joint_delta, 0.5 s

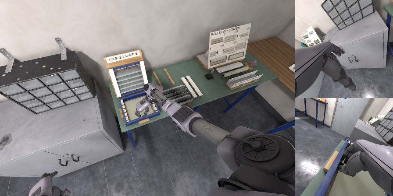R joints 31 19 42 62 -82 -84, 492 -316 23, -16 20 -97, 43 90 11, 14, tips 15 33 124, 22 63 124, 5 61 125, -11 40 64, -27 38 57. L joints 4 19 117 -164 83 -171, 470 221 217, 0 0 -100, -100 0 0, 96, tips 15 12 123, 26 -105 124, 5 -106 125, -16 -106 122, -40 -102 103. Torso joints 609. Base. Head -48 58. Camera 206 -51 888, 35 -39 -85, -74 -67 0

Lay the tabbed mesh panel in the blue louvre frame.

R445527652524469603502t500499500i500502502m500500500r500500502l500500501 L500499500500500500500 B500500500 E501500
